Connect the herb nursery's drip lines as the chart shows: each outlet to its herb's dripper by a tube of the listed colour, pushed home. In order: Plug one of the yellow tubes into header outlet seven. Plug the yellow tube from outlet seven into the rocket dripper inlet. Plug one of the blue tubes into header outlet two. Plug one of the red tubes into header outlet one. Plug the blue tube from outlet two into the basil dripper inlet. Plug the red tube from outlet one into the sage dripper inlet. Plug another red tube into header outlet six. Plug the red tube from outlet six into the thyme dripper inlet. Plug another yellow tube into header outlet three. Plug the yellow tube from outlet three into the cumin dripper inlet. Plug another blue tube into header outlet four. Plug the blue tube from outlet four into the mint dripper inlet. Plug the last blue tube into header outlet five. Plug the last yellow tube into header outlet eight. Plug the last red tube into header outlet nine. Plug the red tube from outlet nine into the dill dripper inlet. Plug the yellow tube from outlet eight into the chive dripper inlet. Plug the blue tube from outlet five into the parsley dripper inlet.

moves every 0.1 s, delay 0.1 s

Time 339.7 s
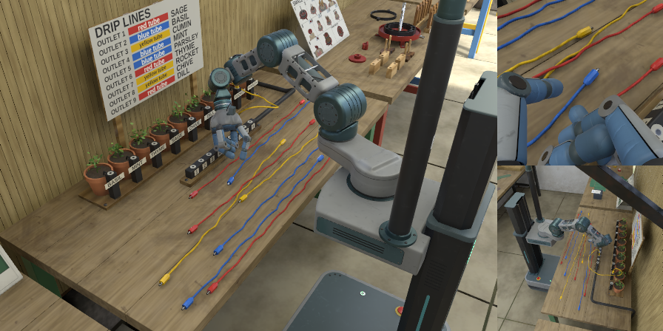C535 R482713569515574435413541527018t500459657i482500623m500495645r522500594e518628590

R490513472501503500500e496496488
R491515474501503500500
R493517481500503501500
R495516489500502501500m500497497
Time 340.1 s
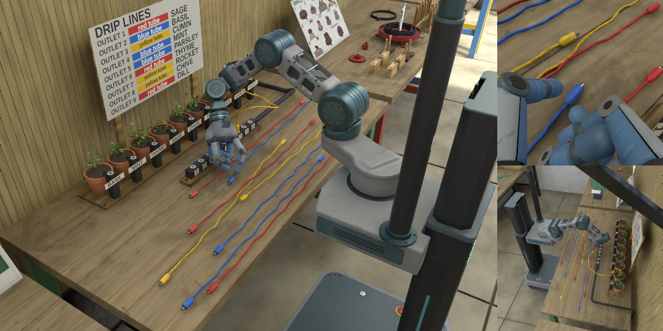C535 R478719558513575435414541530017t500459657i482500623m500495645r522500594e516627585

R497515497m500497497
hold
R497507502
hold
